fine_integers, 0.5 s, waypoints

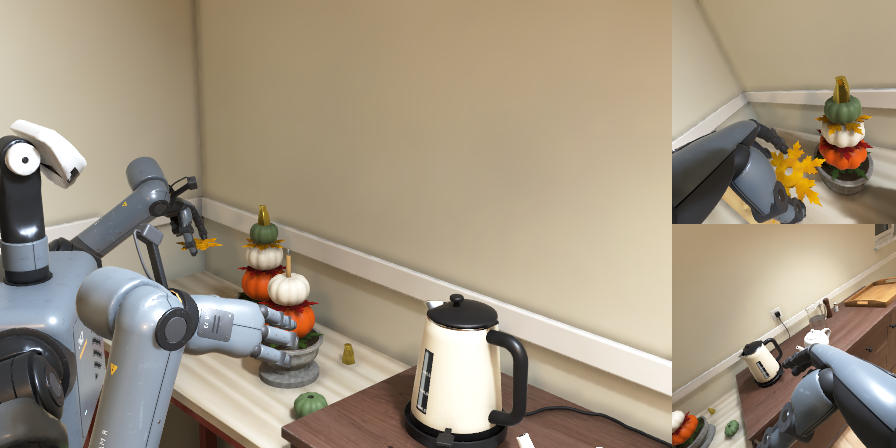R 360 -201 402, 12 84 -53, 97 -20 -10, 96, tips 17 -13 122, 29 106 123, 6 107 125, -18 107 121. L 264 608 249, 33 -4 -94, -13 -99 0, 44, tips 16 -6 123, 27 -86 125, 6 -45 63, -14 -42 56. Base. Camera 355 -1151 833, 12 95 -29, 99 -13 1
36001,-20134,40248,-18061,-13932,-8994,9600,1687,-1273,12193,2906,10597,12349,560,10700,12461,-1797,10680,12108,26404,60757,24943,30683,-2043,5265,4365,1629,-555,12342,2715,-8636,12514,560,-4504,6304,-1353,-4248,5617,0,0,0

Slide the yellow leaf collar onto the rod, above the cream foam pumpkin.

35956,-20194,40264,-17980,-13999,-8980,9600,1682,-1266,12195,2905,10594,12351,560,10697,12462,-1797,10676,12109,34890,53257,30376,28869,-8369,5003,2867,1929,-1655,12342,2620,-7581,12501,560,-4508,6299,-1331,-4159,5672,-6,1,6
